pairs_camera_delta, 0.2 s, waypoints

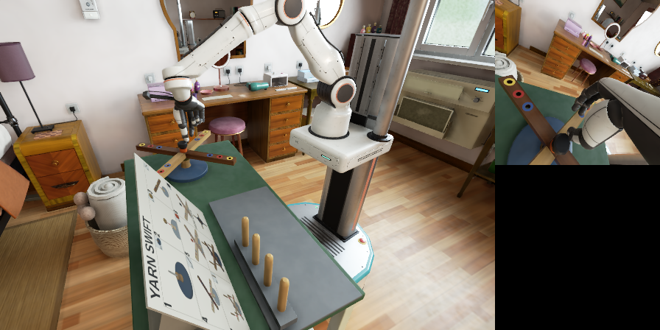R -256 -125 1032, -1 85 52, -5 -52 85, 40, tips 20 37 176, 33 99 179, 9 99 177, -14 57 94, -30 55 84. Base. Camera 577, 0 -85 -53

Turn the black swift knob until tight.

position x=+4 y=+4 z=-7 rotation rx=+0.0 ry=-6.4 rz=-4.0 grip=+5 thumb thumb_x=+0 thumb_y=-4 thumb_z=+1 index index_x=+0 index_y=+0 index_z=+0 middle middle_x=+0 middle_y=+0 middle_z=+0 ring ring_x=+0 ring_y=+0 ring_z=+0 little little_x=+1 little_y=+1 little_z=-1 | base forward=+0 left=+0 turn_left=+0.0
